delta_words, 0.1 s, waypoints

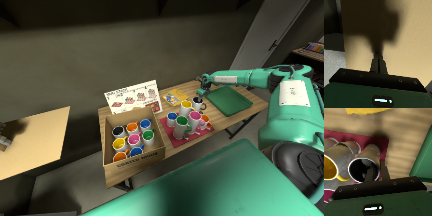R 312 608 637, -1 100 1, 75 0 67, 17. L -663 441 194, 0 100 -1, 92 0 40, 2. Base. Head -22 48. Camera 799, 0 75 67, 100 0 0

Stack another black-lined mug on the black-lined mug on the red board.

R left 9 up 42 near 5 tipaway 0 L near 1 tipaway 0 close 2 B500500501 E501500
